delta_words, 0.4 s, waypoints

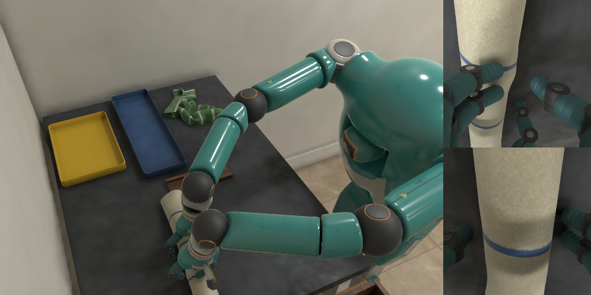R -79 908 598, -12 99 -4, 91 12 39, 78, tips 0 -48 146, 12 47 146, -12 47 147. L -73 858 506, -23 96 17, -89 -14 -43, 24, tips 0 21 145, 12 -20 147, -12 -20 147. Base. Camera 932, 0 67 74, 100 0 0

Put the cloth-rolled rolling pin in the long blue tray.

R left 1 down 1 near 1 close 10t500504500i500493500m500494500 L right 1 down 6 away 1 tipaway 0 open 4t500500500i500492502m500500499 B500500500
